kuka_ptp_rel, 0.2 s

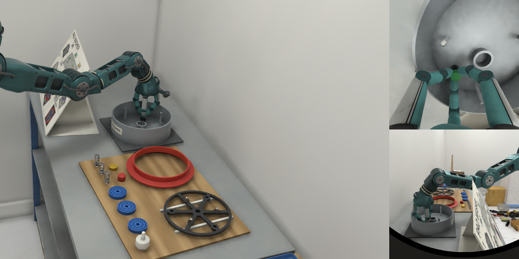R joints -28 59 44 -15 -66 -154, 662 280 51, 1 4 -100, -100 -7 -1, 14, tips 0 -12 150, 14 8 151, -15 9 151. Torso joints 583. Base. Camera 75 -1301 945, 40 78 -49, 91 -39 13

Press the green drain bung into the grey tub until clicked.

PTP_REL {A1 0.00, A2 -0.10, A3 -0.88, A4 -0.11, A5 0.94, A6 0.27}
GRIP(31.4)
